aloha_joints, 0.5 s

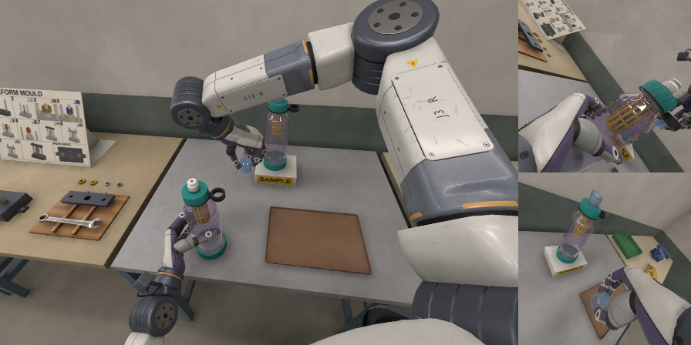R joints 115 24 -119 96 -85 104 -27, 534 -187 251, 0 -1 -100, 3 -100 1, 27, tips 15 25 124, 24 67 125, 6 66 125, -10 43 56, -22 41 51. L joints -8 7 -27 110 35 -9 59, 486 -39 136, 34 -94 3, -94 -34 -2, 78, tips 16 3 126, 21 -90 127, 4 -89 126, -12 -90 122, -27 -89 109. Torso joints 717. Base. Head -25 44. Camera 124 -34 633, 65 -30 -69, -42 -91 0
[-0.133, 0.130, -0.476, 1.919, 0.606, -0.159, 1.033, 0.81, 0.016, 0.003, 0.126, 0.021, -0.090, 0.127, 0.004, -0.089, 0.126, -0.012, -0.090, 0.122, -0.027, -0.089, 0.109, 2.007, 0.413, -2.072, 1.683, -1.490, 1.815, -0.480, 0.28, 0.015, 0.025, 0.124, 0.024, 0.067, 0.125, 0.006, 0.066, 0.125, -0.010, 0.043, 0.056, -0.022, 0.041, 0.051, 0.717, 0.000, 0.000, 0.000, -0.434, 0.767]

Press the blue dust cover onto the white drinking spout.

[-0.132, 0.133, -0.477, 1.914, 0.611, -0.157, 1.036, 0.65, 0.012, -0.022, 0.128, 0.021, -0.080, 0.127, 0.005, -0.079, 0.124, -0.013, -0.083, 0.122, -0.027, -0.087, 0.110, 2.246, 0.196, -2.074, 1.654, -1.244, 1.799, -0.555, 0.12, 0.015, 0.038, 0.121, 0.023, 0.062, 0.124, 0.006, 0.060, 0.123, -0.010, 0.043, 0.056, -0.021, 0.041, 0.051, 0.717, 0.000, 0.000, 0.000, -0.433, 0.767]
